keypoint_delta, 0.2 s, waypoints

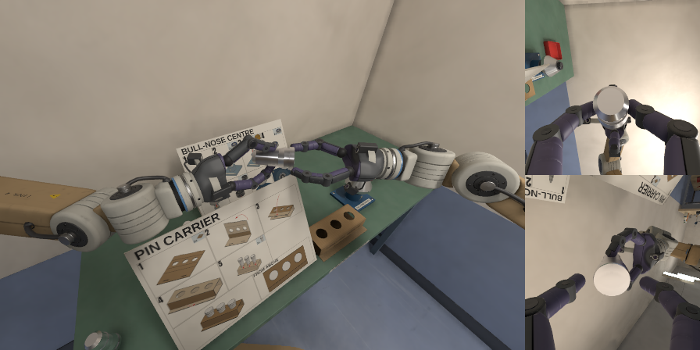R 70 222 299, -100 0 10, -10 0 -100, 62, tips 0 -39 146, 0 39 147. L 14 222 303, 82 0 57, 0 -100 0, 28, tips 0 22 145, 0 -22 146. Base. Head 3 41. Camera 610, 0 66 75, 100 0 0

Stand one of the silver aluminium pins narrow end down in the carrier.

R478500501499499479503499525t500508499i500488498 L500500500499514500500484500t500474488i500537481 B500500500
